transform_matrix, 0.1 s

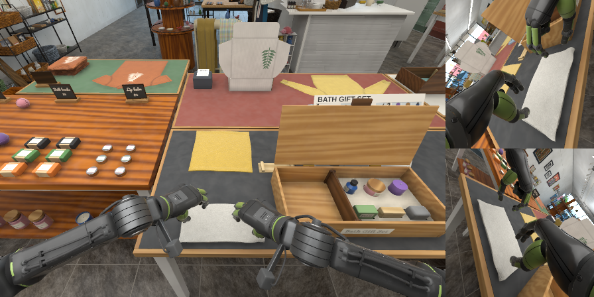R 380 -69 91, 30 6 -95, 67 69 25, 40, tips 15 19 125, 24 74 125, 6 75 125, -10 40 66, -21 39 59. L 423 82 89, 24 -8 -97, -68 69 -23, 41, tips 15 -19 125, 23 -74 125, 6 -74 125, -10 -40 66, -22 -39 59. Base. Head 0 43. Camera 105 0 638, 73 0 -68, 0 -100 0
right matrix: -0.674 0.675 0.301 0.380 0.719 0.693 0.056 -0.069 -0.171 0.255 -0.952 0.091; gripper: 0.040; thumb: 0.015 0.019 0.125; index: 0.024 0.074 0.125; middle: 0.006 0.075 0.125; ring: -0.010 0.040 0.066; little: -0.021 0.039 0.059
left matrix: -0.688 -0.683 0.245 0.423 -0.717 0.692 -0.085 0.082 -0.111 -0.234 -0.966 0.089; gripper: 0.041; thumb: 0.015 -0.019 0.125; index: 0.023 -0.074 0.125; middle: 0.006 -0.074 0.125; ring: -0.010 -0.040 0.066; little: -0.022 -0.039 0.059
base: 0.000 0.000 0.000
head: 0.000 0.750

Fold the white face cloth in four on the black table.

right matrix: -0.773 0.580 0.258 0.380 0.612 0.788 0.062 -0.059 -0.167 0.206 -0.964 0.091; gripper: 0.041; little: -0.021 0.040 0.059
left matrix: -0.786 -0.590 0.184 0.434 -0.611 0.786 -0.093 0.072 -0.089 -0.186 -0.979 0.090; index: 0.023 -0.075 0.126; middle: 0.006 -0.075 0.125; little: -0.021 -0.040 0.059
